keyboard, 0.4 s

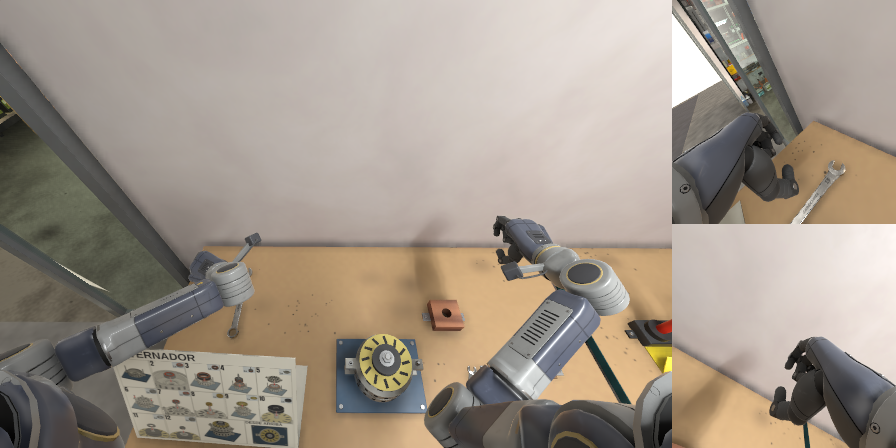R 391 532 383, 0 91 40, 1 -40 91, 17, tips 17 24 107, 17 69 108, 6 43 74, -10 40 66, -21 39 60. L -315 640 376, -10 93 34, 89 24 -39, 20, tips 17 -22 107, 17 -71 108, 6 -43 74, -10 -40 66, -22 -39 59. Base. Head 0 50. Camera 838, 0 77 64, 100 0 0

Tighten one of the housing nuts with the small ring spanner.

L> r13 i1 e2
